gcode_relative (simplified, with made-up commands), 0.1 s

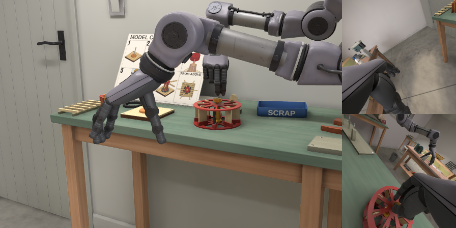R 506 -324 927, 0 0 -100, -11 99 0, 13, tips 15 33 125, 22 61 125, 5 61 126, -11 41 62, -27 38 56. L 588 234 947, 0 0 -100, -100 0 0, 96, tips 15 12 123, 26 -105 124, 5 -106 125, -16 -106 122, -40 -102 103. Base. Camera 297 950 1190, 27 -93 -25, -96 -28 -3

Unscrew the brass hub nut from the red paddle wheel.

T1 G91 G1 X0.0 Y0.0 Z0.0 A0.0 B0.0 C0.0 S13.8
